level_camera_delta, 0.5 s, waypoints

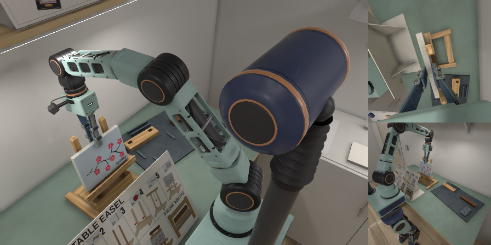R -273 717 719, 17 98 -13, -80 22 55, 15. Base. Camera 1003, 2 66 75, 100 -4 0

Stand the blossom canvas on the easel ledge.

R501506499500500500485 B500500500
